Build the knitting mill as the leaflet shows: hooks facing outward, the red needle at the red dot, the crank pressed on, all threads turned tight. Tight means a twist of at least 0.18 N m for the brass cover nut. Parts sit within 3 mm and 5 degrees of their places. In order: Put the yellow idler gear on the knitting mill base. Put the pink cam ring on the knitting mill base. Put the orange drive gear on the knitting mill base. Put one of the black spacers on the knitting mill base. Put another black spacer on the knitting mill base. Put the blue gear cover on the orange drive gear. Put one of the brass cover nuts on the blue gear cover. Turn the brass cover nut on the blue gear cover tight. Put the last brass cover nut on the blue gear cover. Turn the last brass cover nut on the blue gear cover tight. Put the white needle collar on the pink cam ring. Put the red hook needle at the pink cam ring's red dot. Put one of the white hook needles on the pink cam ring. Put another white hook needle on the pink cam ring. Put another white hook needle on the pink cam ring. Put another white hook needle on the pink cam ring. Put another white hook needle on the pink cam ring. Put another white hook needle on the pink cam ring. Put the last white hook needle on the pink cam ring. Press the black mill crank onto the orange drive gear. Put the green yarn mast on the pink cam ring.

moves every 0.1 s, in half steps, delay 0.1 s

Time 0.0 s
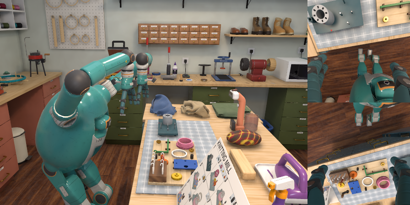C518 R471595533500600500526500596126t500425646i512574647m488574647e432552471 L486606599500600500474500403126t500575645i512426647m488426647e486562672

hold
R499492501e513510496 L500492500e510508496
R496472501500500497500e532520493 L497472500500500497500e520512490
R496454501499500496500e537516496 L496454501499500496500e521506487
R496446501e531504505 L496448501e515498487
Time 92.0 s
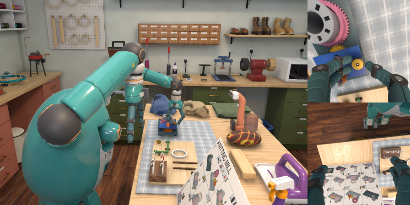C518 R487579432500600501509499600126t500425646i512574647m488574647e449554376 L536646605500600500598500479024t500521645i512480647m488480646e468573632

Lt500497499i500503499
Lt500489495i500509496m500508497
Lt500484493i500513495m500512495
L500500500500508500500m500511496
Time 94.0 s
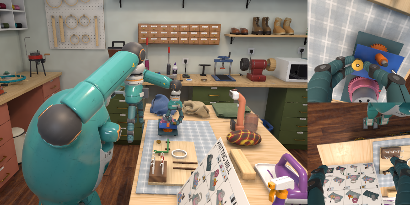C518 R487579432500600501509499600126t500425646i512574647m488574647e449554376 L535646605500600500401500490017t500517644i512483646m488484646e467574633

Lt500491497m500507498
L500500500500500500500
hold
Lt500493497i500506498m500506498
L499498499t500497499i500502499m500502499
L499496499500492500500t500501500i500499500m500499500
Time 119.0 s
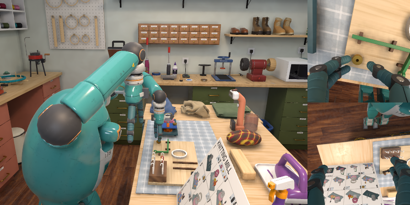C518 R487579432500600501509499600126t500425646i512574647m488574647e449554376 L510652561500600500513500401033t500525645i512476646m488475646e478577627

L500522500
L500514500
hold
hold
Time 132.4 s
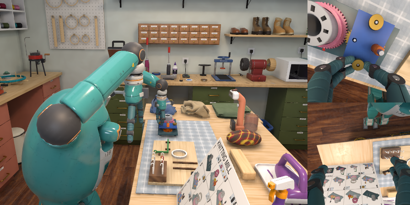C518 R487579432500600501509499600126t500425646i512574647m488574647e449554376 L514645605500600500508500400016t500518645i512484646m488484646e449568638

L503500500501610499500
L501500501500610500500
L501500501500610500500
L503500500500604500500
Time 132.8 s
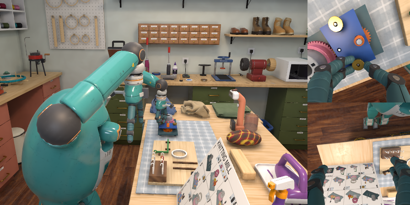C518 R487579432500600501509499600126t500425646i512574647m488574647e449554376 L514646606500600501432501427016t500518645i512484646m488485646e449568638

L503500500500568500500
hold
L503500500499504499500
hold
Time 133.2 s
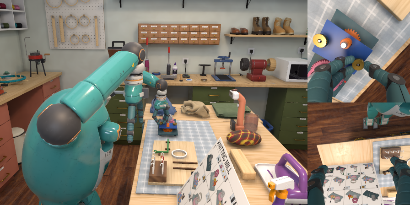C518 R487579432500600501509499600126t500425646i512574647m488574647e449554376 L514646606500600501413500451017t500518645i512484646m488485646e449568638

hold
Lt500491496i500507497m500506498
Lt500496499i500503499m500502499
Lt500501500i500499500m500499500
Lt500502500i500498500m500498500
L501500499t500503500i500497500m500497500
hold
Li500498500
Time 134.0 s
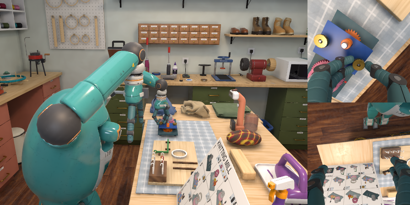C518 R487579432500600501509499600126t500425646i512574647m488574647e449554376 L514645606500600501413501451022t500521645i512482646m488483646e449568638

Li500498500m500498500
L500498500500494500500m500498500
L500496500500458500500m500498500
L501496499500416500500
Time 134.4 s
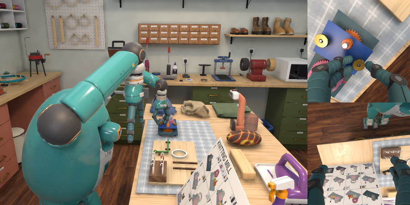C518 R487579432500600501509499600126t500425646i512574647m488574647e449554376 L514645606500600501420501439025t500522645i512480646m488480646e449568638

L501494499500396500500i500499500m500498500
L501492499500392500500t500501500
L501492501499390501500
L501494501499390501500
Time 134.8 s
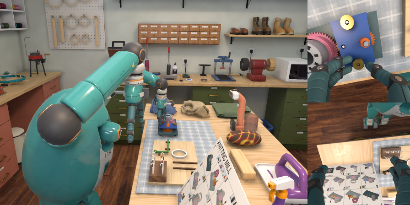C518 R487579432500600501509499600126t500425646i512574647m488574647e449554376 L514644605500600501489501401027t500523645i512479646m488478646e449568638

L500498500500390500500
L501500499500390500500
L501500501500390500500
L501500501500390500500
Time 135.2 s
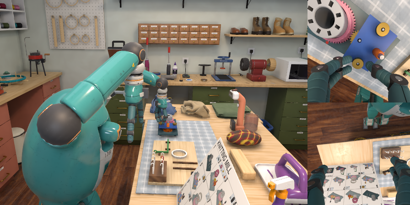C518 R487579432500600501509499600126t500425646i512574647m488574647e449554376 L515643606500600500566500425027t500523645i512479646m488478646e449568638

L501500501500392500500
L501500501500390500500
L500500503500390500500
L499500501500390500500
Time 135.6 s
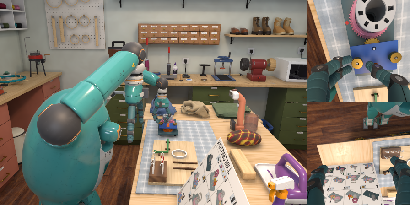C518 R487579432500600501509499600126t500425646i512574647m488574647e449554376 L515643606500600501600500498027t500523645i512479646m488478646e449568638

L500500500500390500500
L499500501500390500500
L499502501500390500500
L499502501500390500500
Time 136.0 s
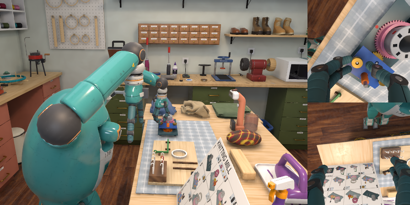C518 R487579432500600501509499600126t500425646i512574647m488574647e449554376 L514643606500600501568499573027t500523645i512479646m488478646e449568638

L499504501500392500500
L499508501500390500500
L499510499500390500500
L499508499500396500500t500497500i500502500m500502500
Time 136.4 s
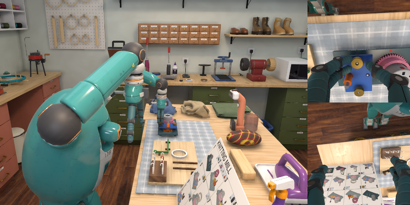C518 R487579432500600501509499600126t500425646i512574647m488574647e449554376 L514645606500600501492499600027t500523645i512479646m488478646e449568638

L500506500500432500500t500496500i500504500m500503500
Lt500496500
L500502500500496500500t500497500i500504500m500503500
Lt500496499
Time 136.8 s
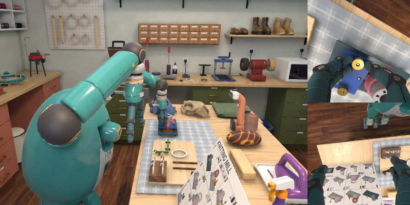C518 R487579432500600501509499600126t500425646i512574647m488574647e449554376 L514646606500600501463499593021t500519645i512481646m488481646e449569638

Lt500485494i500511496m500510497
L499500501500506500500t500478489i500517493m500515494
L500500500500542500500t500481491i500516494m500512495
L501500499500584500500t500483493m500510496
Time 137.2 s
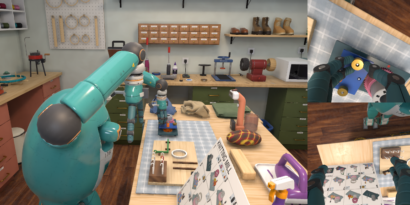C518 R487579432500600501509499600126t500425646i512574647m488574647e449554376 L514646606500600501475499597016t500516644i512482646m488485645e449568638

L501498499500606500500t500485494i500515495m500509497
L500498500500610500500m500508498
L500500500500610500500t500486495i500514495
L500500500500608500500t500485494i500516494m500509497
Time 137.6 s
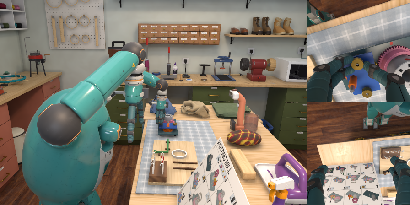C518 R487579432500600501509499600126t500425646i512574647m488574647e449554376 L515646606500600500554500584016t500516644i512482646m488485645e449569638

L501500501500608500500t500484493m500510496
L501500501501610499500
L500500503501610499500
L500500503501610499500t500486494i500515495m500508497
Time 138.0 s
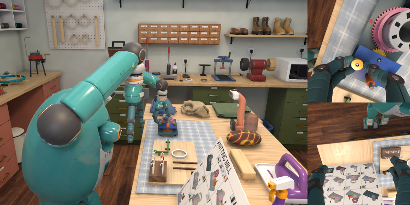C518 R487579432500600501509499600126t500425646i512574647m488574647e449554376 L515646605500600500598500517016t500516644i512482646m488485645e449569638

L500500503501610501500t500487495e501494499
L501500504501610501500i500514495
L503500503501616499500m500507497
L503500503500612497500t500488495i500513495
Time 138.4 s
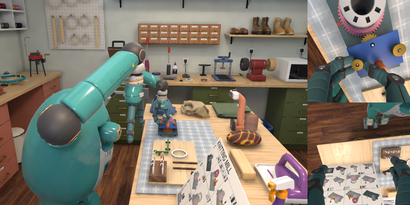C518 R487579432500600501509499600126t500425646i512574647m488574647e449554376 L514646605500600501579501438016t500516645i512482646m488485645e450569638

L503500503500608500500m500507498
L503500503500610500500i500512496
L503500503500610500500i500513496
L503500503500610497500
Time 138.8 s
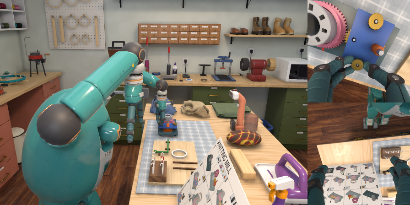C518 R487579432500600501509499600126t500425646i512574647m488574647e449554376 L514646605499600501508501400016t500517645i512482646m488485645e450569638

L503500503500608497500
L504500502500610500500
L504500502500610500500
L504500502499604499500t500488496i500511496m500505498
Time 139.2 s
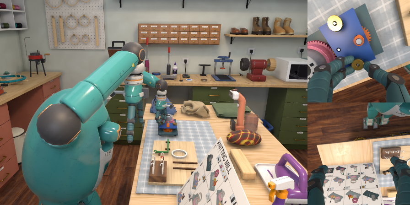C518 R487579432500600501509499600126t500425646i512574647m488574647e449554376 L513646606499600501432500427016t500517645i512483646m488485645e449568638

L504500502499568499500
L504500499500526500500t500489496
Lm500504499
Lt500489496i500510497
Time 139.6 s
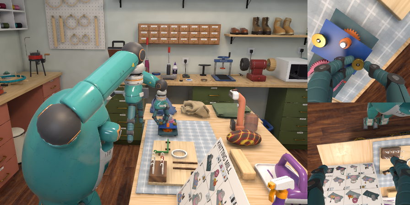C518 R487579432500600501509499600126t500425646i512574647m488574647e449554376 L513646606499600501413500451016t500517645i512483646m488485645e449568638

Lt500491497i500507497m500503499
Lt500497499i500503499m500501499
L504498499499494499500t500501500i500499500m500499500
L504496499499458499500t500502500i500498500m500498500
L503494497500414500500t500503500i500497500m500497500
L503492497500394500500
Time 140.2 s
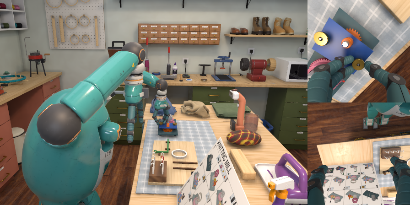C518 R487579432500600501509499600126t500425646i512574647m488574647e449554376 L514645606500600500425500433021t500520646i512481646m488483646e449568638

L501490499500390500500
L503492500500390500500
L503496500500390500500m500499500
L503498500500390500500m500498501
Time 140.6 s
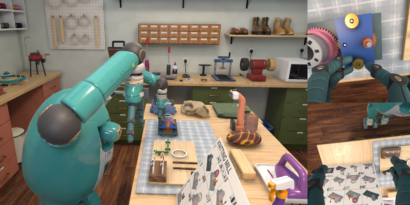C518 R487579432500600501509499600126t500425646i512574647m488574647e449554376 L514644605500600500499500400024t500522646i512479646m488482645e449568638

L501498501500390500500t500501500
L501500501500390500500i500499500m500498501
L501500501500390500500
L501500501500392500500
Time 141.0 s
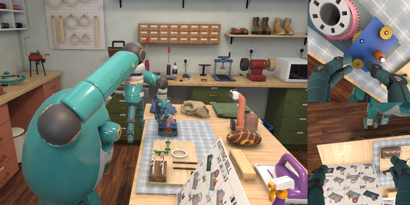C518 R487579432500600501509499600126t500425646i512574647m488574647e449554376 L515643606500600500574500432026t500522646i512479646m488480646e449568638

L501500501500392500500m500499500
L500500503500390500500
L499500501500390500500
L499500501500390500500
